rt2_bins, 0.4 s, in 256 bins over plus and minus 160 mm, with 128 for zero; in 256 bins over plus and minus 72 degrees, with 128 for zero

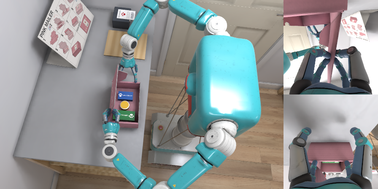R 456 -132 915, -1 40 -92, -74 62 28, 124, tips 0 -68 123, 68 0 123, 0 69 122, -68 0 123. L 501 129 1011, 13 -99 -8, 76 15 -64, 13, tips 0 15 116, 9 0 113, 0 -11 114, -13 0 115. Base. Camera 365 531 2115, 0 -42 -91, -99 -10 5

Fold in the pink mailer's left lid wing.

0 128 128 128 128 128 128 35 128 128 128 128 128 128 128 127 129 128 128 128 132 127 128 128 128 124 255 128 137 134 140 128 138 128 117 137 117 128 137 128 128 128
